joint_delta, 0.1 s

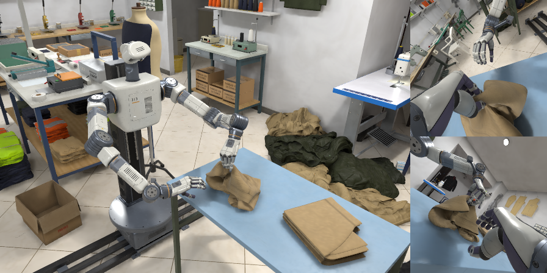R joints 84 27 -125 57 -135 -52 -133, 685 -63 809, 26 72 -65, 22 61 76, 56, tips 15 11 124, 22 82 126, 4 82 125, -13 83 121, -27 85 109. L joints 66 16 -36 59 69 -86 -43, 688 111 871, 0 0 -100, -37 93 0, 0, tips 17 -33 123, 21 -47 124, 3 -44 124, -12 -47 122, -28 -88 110. Torso joints 580. Base. Camera 1645 -830 1725, -68 57 -46, 65 76 0

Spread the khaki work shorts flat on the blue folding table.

R500500500500500500500499t500500500i500500500m500500501r500500500l500500500 L521505506501507477507500t503469486i497518491m502506496r500499500l500499500
